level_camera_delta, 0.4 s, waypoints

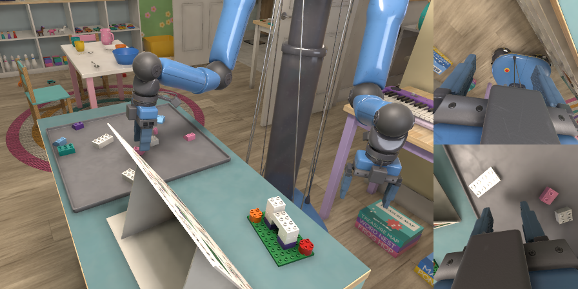R -199 490 784, -13 99 -7, -46 1 89, 47. L 403 528 617, 0 100 0, -96 0 29, 94. Base. Camera 1394, 2 53 85, 100 -4 0

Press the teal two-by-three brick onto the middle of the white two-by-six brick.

R360511547498496506500 L500500500 B500500500
